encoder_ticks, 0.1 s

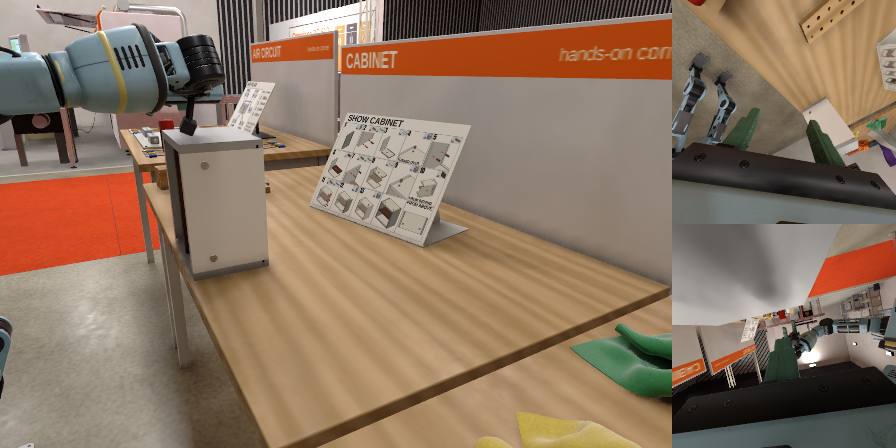R joints 101 52 -67 65 145 -82 101, 587 -275 1075, 1 93 -36, -100 1 1, 0. L joints 98 34 -50 74 96 -97 78, 594 192 1037, -3 -53 -85, 65 -66 39, 66. Torso joints 427. Base. Camera 428 -1230 1139, 45 83 -33, 88 -47 1
3192,2640,1285,2790,3696,1111,3199,0,3164,2438,1476,2887,3135,939,2930,66,427,0,0,2048

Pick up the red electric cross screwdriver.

3192,2640,1285,2791,3696,1112,3199,0,3204,2468,1436,2916,3062,908,2798,66,427,0,0,2048
